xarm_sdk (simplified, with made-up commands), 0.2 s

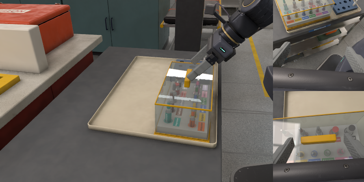R 521 7 970, 61 -25 -76, -38 -93 0, 100. L 274 218 1081, 43 -61 -66, -77 -63 8, 110. Camera 745 650 1287, -7 -86 -51, -99 11 -4
right.set_servo_cartesian([520.6, 6.6, 969.5, 179.8, -40.9, -22.1])
right.set_gripper_position(770)
left.set_servo_cartesian([273.5, 218.1, 1081.1, 173.5, -48.2, -45.9])
left.set_gripper_position(850)

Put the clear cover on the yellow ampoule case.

right.set_servo_cartesian([495.3, 17.3, 1005.5, 179.8, -40.9, -22.1])
left.set_servo_cartesian([273.4, 218.1, 1081.2, 173.6, -48.2, -46.0])
